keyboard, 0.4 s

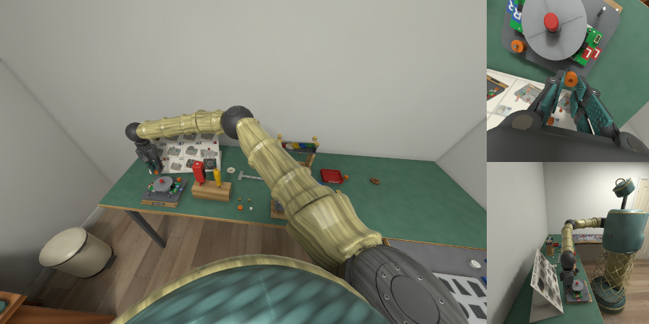R -470 637 612, 1 100 0, -100 1 -5, 21. Base. Head -24 44. Camera 729, 0 69 72, 100 0 0

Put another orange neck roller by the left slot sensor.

> a1 f14 s1 x21
